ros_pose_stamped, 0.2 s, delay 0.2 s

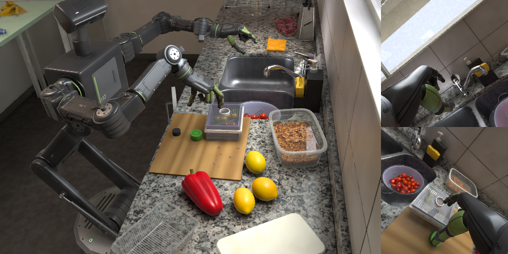R 508 -1 128, -1 3 -100, 97 25 0, 94, tips 15 -8 124, 24 100 125, 6 101 125, -10 40 66, -22 39 60. L 559 399 178, 70 3 -71, -71 -4 -71, 36, tips 15 -11 124, 15 -82 125, 6 -43 74, -10 -40 66, -22 -39 59. Base. Camera 969 -1084 859, -36 74 -58, 92 38 -8
right_pose: {position: {x: 0.5083, y: -0.0009, z: 0.1279}, orientation: {x: -0.614, y: -0.789, z: -0.010, w: 0.013}}
right_gripper: {position: 0.0937}
right_thumb: {thumb_x: 0.0147, thumb_y: -0.0081, thumb_z: 0.1235}
right_index: {index_x: 0.0238, index_y: 0.1000, index_z: 0.1253}
right_middle: {middle_x: 0.0064, middle_y: 0.1011, middle_z: 0.1252}
right_ring: {ring_x: -0.0097, ring_y: 0.0403, ring_z: 0.0664}
right_little: {little_x: -0.0216, little_y: 0.0390, little_z: 0.0604}
left_pose: {position: {x: 0.5592, y: 0.3989, z: 0.1778}, orientation: {x: -0.670, y: 0.637, z: -0.264, w: 0.275}}
left_gripper: {position: 0.0364}
left_thumb: {thumb_x: 0.0148, thumb_y: -0.0114, thumb_z: 0.1245}
left_index: {index_x: 0.0146, index_y: -0.0825, index_z: 0.1252}
left_middle: {middle_x: 0.0059, middle_y: -0.0432, middle_z: 0.0743}
left_ring: {ring_x: -0.0102, ring_y: -0.0402, ring_z: 0.0657}
left_little: {little_x: -0.0218, little_y: -0.0391, little_z: 0.0594}
base: {forward: 0.0000, left: 0.0000, turn_left: 0.000}

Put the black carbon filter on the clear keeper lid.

right_pose: {position: {x: 0.4512, y: -0.0303, z: 0.1216}, orientation: {x: -0.591, y: -0.806, z: -0.007, w: 0.005}}
right_gripper: {position: 0.0642}
right_thumb: {thumb_x: 0.0153, thumb_y: 0.0032, thumb_z: 0.1249}
right_index: {index_x: 0.0239, index_y: 0.0795, index_z: 0.1254}
right_middle: {middle_x: 0.0064, middle_y: 0.0816, middle_z: 0.1252}
right_ring: {ring_x: -0.0096, ring_y: 0.0405, ring_z: 0.0660}
right_little: {little_x: -0.0214, little_y: 0.0391, little_z: 0.0596}
left_pose: {position: {x: 0.5590, y: 0.3986, z: 0.1779}, orientation: {x: -0.670, y: 0.637, z: -0.264, w: 0.275}}
left_gripper: {position: 0.0363}
left_thumb: {thumb_x: 0.0150, thumb_y: -0.0108, thumb_z: 0.1244}
left_middle: {middle_x: 0.0059, middle_y: -0.0432, middle_z: 0.0744}
left_ring: {ring_x: -0.0103, ring_y: -0.0404, ring_z: 0.0654}
left_little: {little_x: -0.0217, little_y: -0.0391, little_z: 0.0592}
base: {forward: -0.0001, left: -0.0001, turn_left: 0.000}
